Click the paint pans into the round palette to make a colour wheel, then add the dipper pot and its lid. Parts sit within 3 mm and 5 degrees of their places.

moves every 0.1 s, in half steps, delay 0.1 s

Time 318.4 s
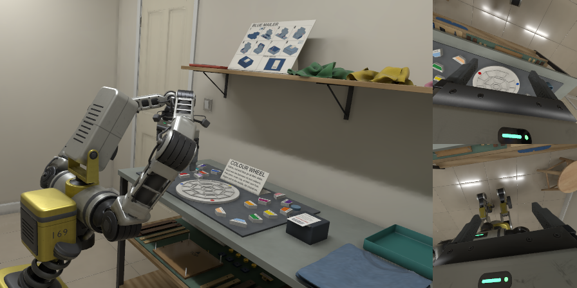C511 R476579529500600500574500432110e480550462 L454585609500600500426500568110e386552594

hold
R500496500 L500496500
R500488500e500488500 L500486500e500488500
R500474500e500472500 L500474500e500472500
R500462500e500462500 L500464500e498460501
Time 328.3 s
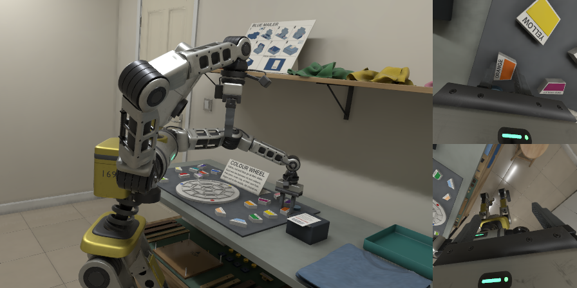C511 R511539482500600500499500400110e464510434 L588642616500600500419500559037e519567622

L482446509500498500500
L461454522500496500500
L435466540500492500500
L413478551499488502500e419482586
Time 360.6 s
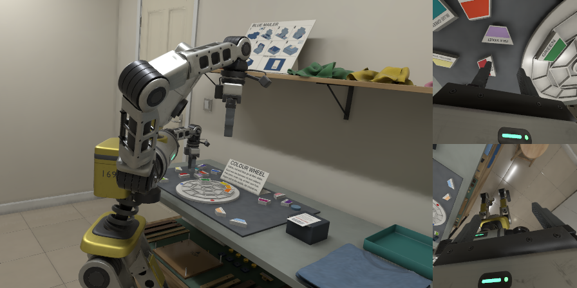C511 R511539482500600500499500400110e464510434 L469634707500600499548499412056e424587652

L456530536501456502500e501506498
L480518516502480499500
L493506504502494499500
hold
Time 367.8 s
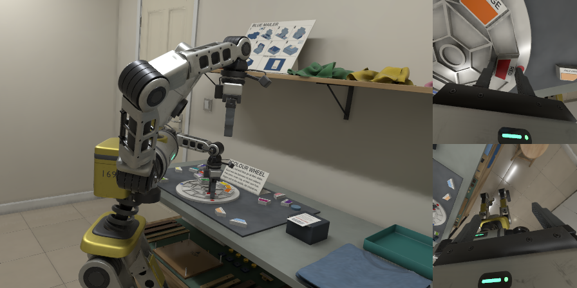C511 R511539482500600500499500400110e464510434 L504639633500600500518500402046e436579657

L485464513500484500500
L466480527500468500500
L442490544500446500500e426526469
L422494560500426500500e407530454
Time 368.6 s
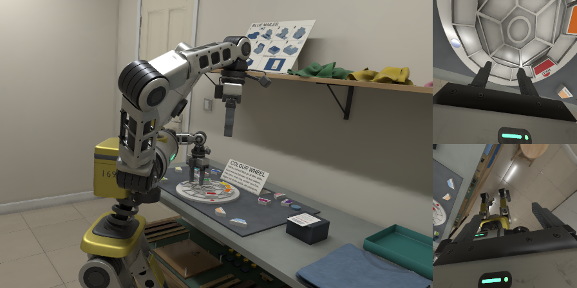C511 R511539482500600500499500400110e464510434 L479632653500600499584499445056e406582641

L410500570502414499500
L413500567502416501500
L434500553501436502500
L456500536500458500500e485476486
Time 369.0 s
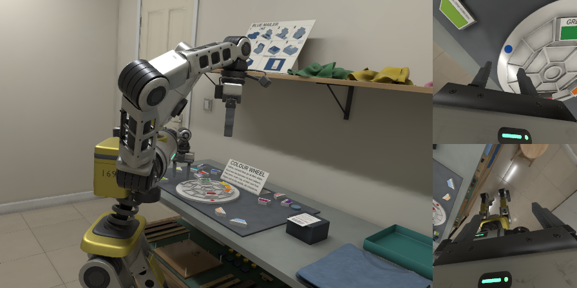C511 R511539482500600500499500400110e464510434 L460632667500600500600500506056e397579632

Re502502501 L466502527500468500500e490424495
L468500526501470502500e502380499
L468500526501470502500e517372501
L457506538500456500500e521404500
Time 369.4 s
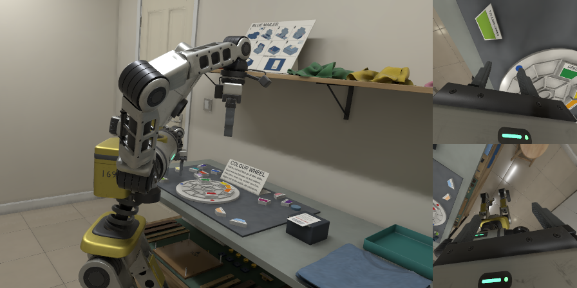C511 R511539482500600500499500400110e464510434 L453632674500600500595501531056e397558632

L437516554502438499500e510458497
L434524553502438499500
L448530536500454500500
L470524517500474500500
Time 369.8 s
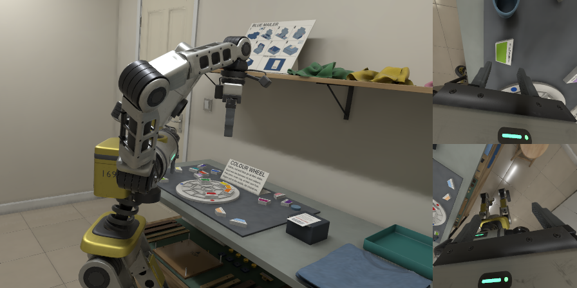C511 R511539482500600500499500400110e464510434 L440636684500600500575500567056e399554632

L487512506501490502500
hold
L500500500500500500500
hold
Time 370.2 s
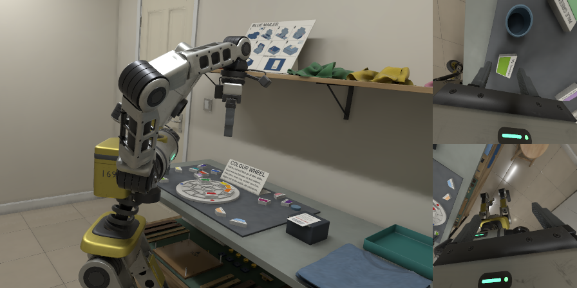C511 R511539482500600500499500400110e464510434 L438638685500600500569500572056e399555632

hold
L502508499
L504524499
L506528498
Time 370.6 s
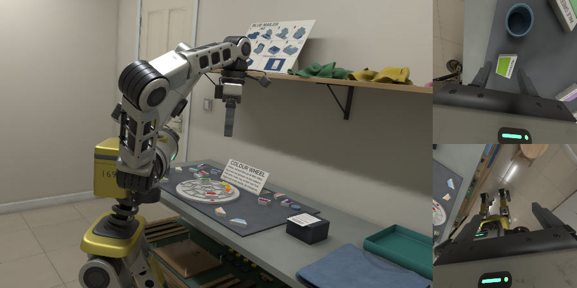C511 R511539482500600500499500400110e464510434 L438641685500600500569500572056e399555633

L504522499
L500514500e506498507
hold
hold
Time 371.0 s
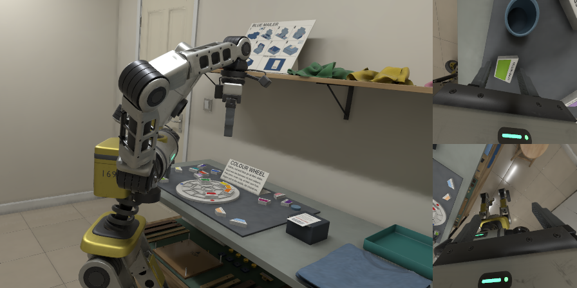C511 R511539482500600500499500400110e464510434 L438644685500600500569500572056e400556634

L500500500500500500460
L500498500500500500460
L500500500500500500460
L500500500500500500490
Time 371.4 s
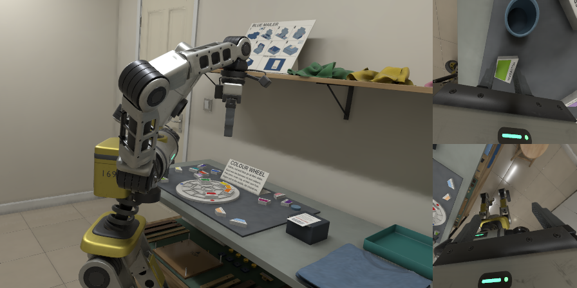C511 R511539482500600500499500400110e464510434 L438644685500600500569500572037e400556634

L500500500500500500490
L500500500500500500490
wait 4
L502476499
L504454501
L519448501500496500500
L542454500500492500500
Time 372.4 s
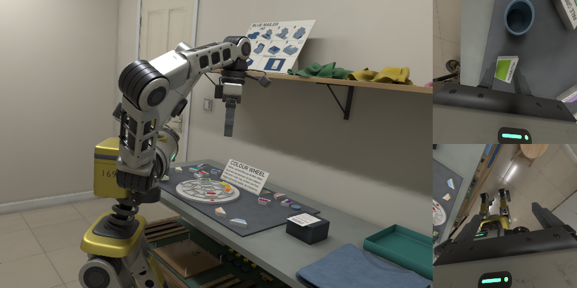C511 R511539482500600500499500400110e464510434 L439638685500600500569500573037e400552633

L573466500500488500500e528488525
L598478499500484500500e543494540
L608490500500482500500e556500550
L613498500500480500500e563504552
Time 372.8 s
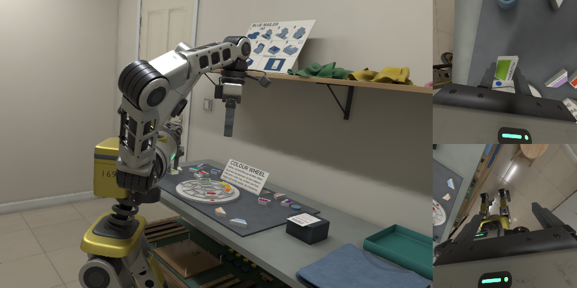C511 R511539482500600500499500400110e464510434 L456631685500600500561500579037e409550641

L613500500500480500500e567512551
L613500500500480500500e570516548
L613500500499480498500e574522545
L613502500499480498500e577530542
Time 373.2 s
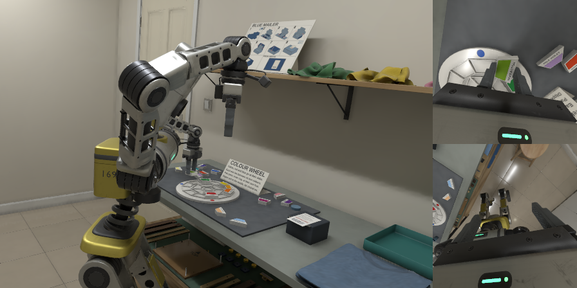C511 R511539482500600500499500400110e464510434 L481631685499600500548501588037e425553651

L608504500502480499500
L598504501502482499500
L575504499500488500500
L550508500500492500500
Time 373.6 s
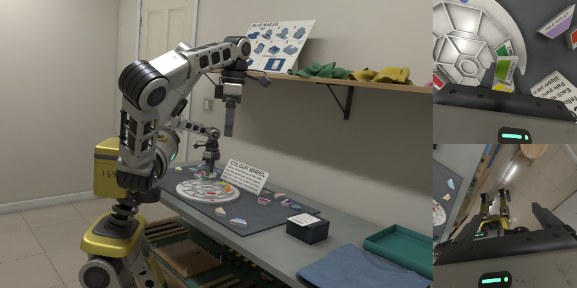C511 R511539482500600500499500400110e464510434 L503632685500600500536501593037e440560658

L525514501
L506520500
L498514501
hold
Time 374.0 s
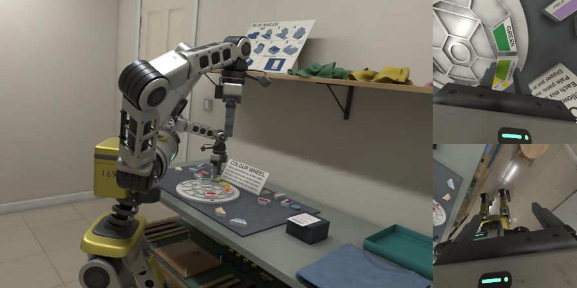C511 R511539482500600500499500400110e464510434 L508635685499600500533501594037e444562659

hold
L502510499
L502520501
L502522501
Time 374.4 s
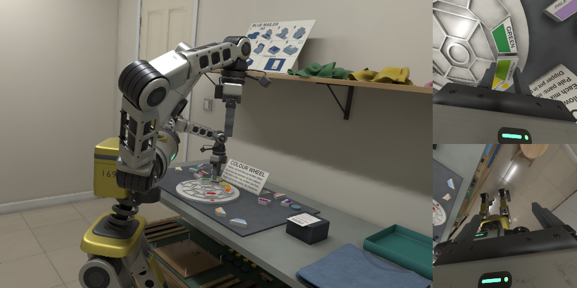C511 R511539482500600500499500400110e464510434 L508637685500600500534501594037e444562659

L500518500
L500520500
L500522500
L500526500
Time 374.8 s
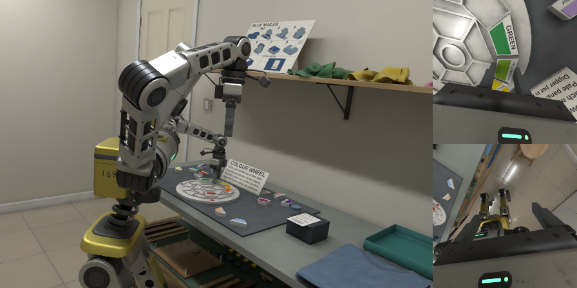C511 R511539482500600500499500400110e464510434 L508640685500600500533500594037e445563659

L499534498500500500500
L500534500
L500530500
L500516500
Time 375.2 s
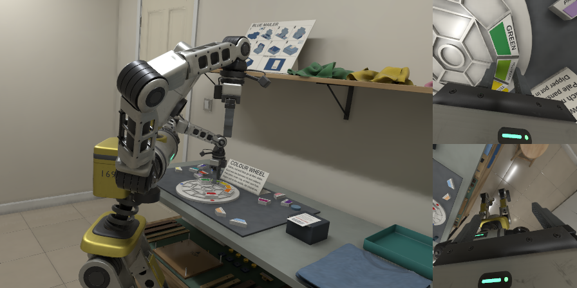C511 R511539481500600500499500400110e464510434 L508640685500600500533500594037e445563659

L500500500
L500496500
hold
hold
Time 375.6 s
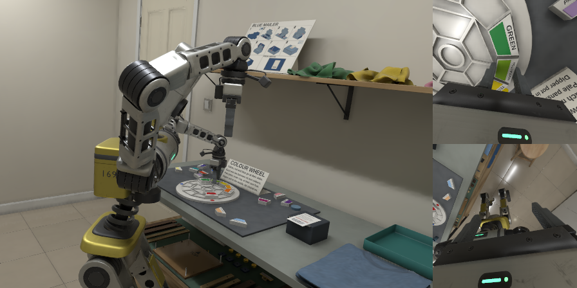C511 R511539482500600500499500400110e464510434 L508640685500600500533500594037e445562659

L500496500500500500510
L500496500500500500509
hold
hold
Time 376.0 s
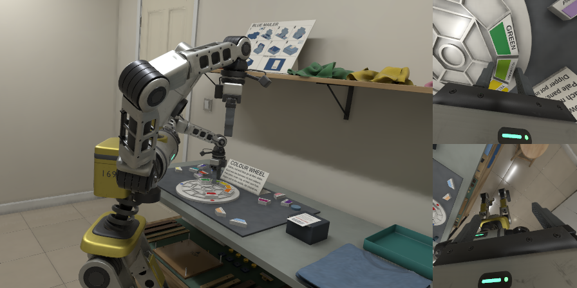C511 R511539482500600500499500400110e464510434 L508640685500600500533500594046e445562659

hold
hold
L500478500
L499460502500500500505
L484464515501508502500e487496498
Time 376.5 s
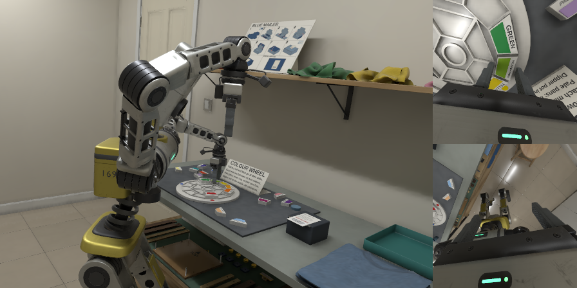C511 R511539482500600500499500400110e464510434 L508636685500600500533500594051e444561659

L465480531502516506500e487496498
L441490555502526508500e480494495
L423494572505536509500
L411496582507542510500
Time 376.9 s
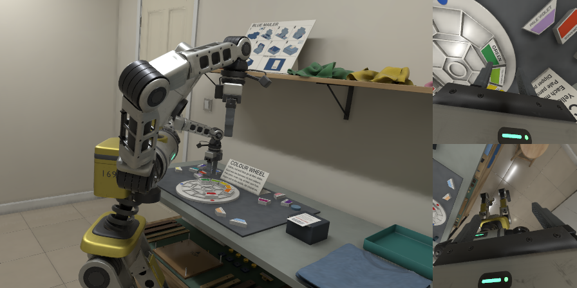C511 R511539482500600500499500400110e464510434 L496632696495600503550500586051e440560658

L410498585508544512500
L411500587509544510500
L410500585509544510500
L408500585511544509500
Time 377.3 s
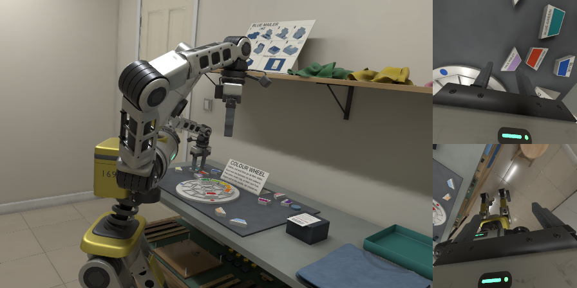C511 R511539482500600500499500400110e464510434 L477632715490599511576500566051e436558657

L410502585512544507500e482510497
L413508582512542507500e487518500
L422516575510538505500e499524502
L442524557509530504500
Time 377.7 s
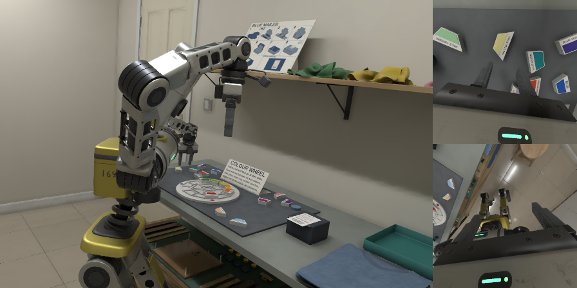C511 R511539482500600500499500400110e464510434 L458634732491597522592500540051e434562657

L463526538507520502500
L483518520503512503500
hold
hold
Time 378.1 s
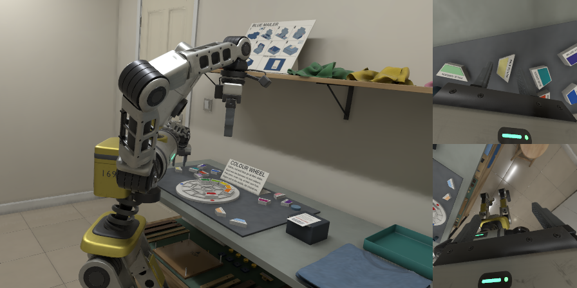C511 R511539482500600500499500400110e464510434 L452638738491596526595500530051e436565657

hold
L499516498
L501530498502498499500
L504530499
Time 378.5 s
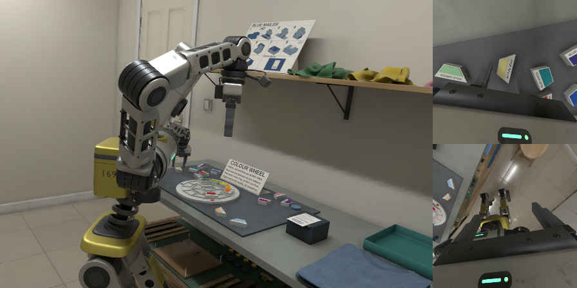C511 R511539482500600500499500400110e464510434 L453641737491596526595500531051e436566658

L502518499
L500508500
hold
hold
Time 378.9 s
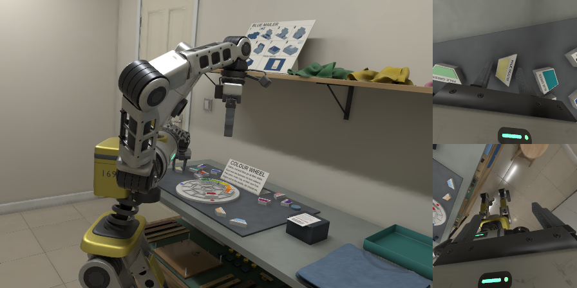C511 R511539482500600500499500400110e464510434 L453643737491596527595500531051e437567658

L500500500498500501460
L500500500498500501460
L502500499500500500460
L499500498500500500490
L500500500500500500490
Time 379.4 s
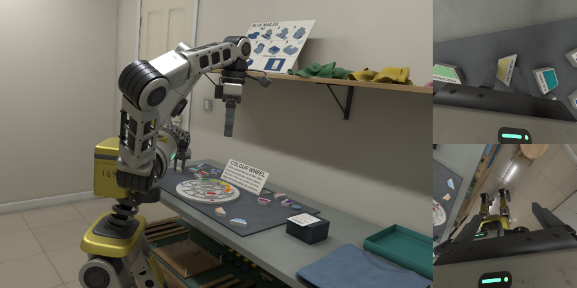C511 R511539482500600500499500400110e464510434 L453643737491596526595500531032e437567658

L500500500500500500490
hold
hold
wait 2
L500478500
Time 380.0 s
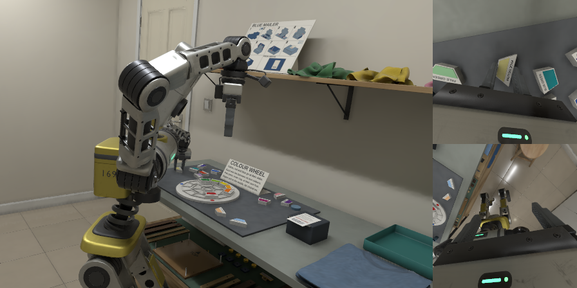C511 R511539482500600500499500400110e464510434 L453643737491596526595500531032e437567658

L501456498
L511448482500498500500
L529454464500494500500
L550466442500490500500e470462484
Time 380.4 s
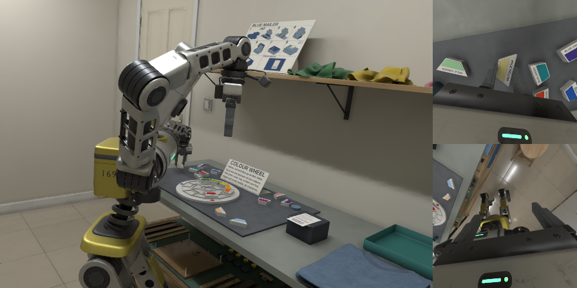C511 R511539482500600500499500400110e464510434 L456634733491596526594500533032e433560656

L566478420499486498500e475464484
L576488409499484498500e486468487
L578498404498484501500e500476494
L578502404498484501500e510484499
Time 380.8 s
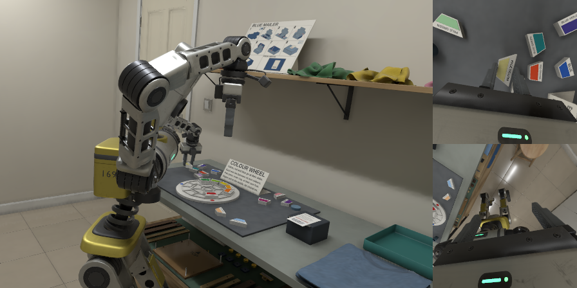C511 R511539482500600500499500400110e464510434 L471630715488596525590500543032e430553653

L578502404498484501500e516494504
L578502404500484500500
L579502406500484500500
L579502406498484499500
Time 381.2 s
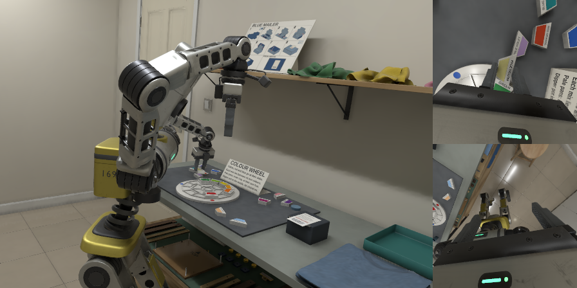C511 R511539482500600500499500400110e464510434 L489631694485596524585500553032e435553655

L577500407498484499500
L574502410500484500500
L568504418500486500500
L552506437500488500500
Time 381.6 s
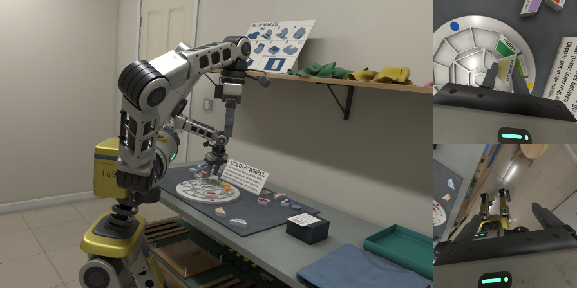C511 R511539482500600500499500400110e464510434 L505631674482596522578500562032e445559658

L536508458
L517514478
L504520493499498498500
L500514500
